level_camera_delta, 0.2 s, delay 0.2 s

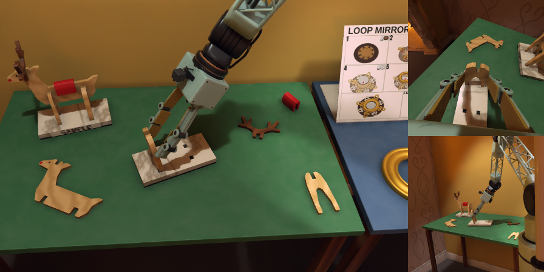R -114 745 674, -54 80 -25, -41 1 91, 71. Camera 856, 1 73 68, 100 -1 0

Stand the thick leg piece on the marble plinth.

R498501499500500500491
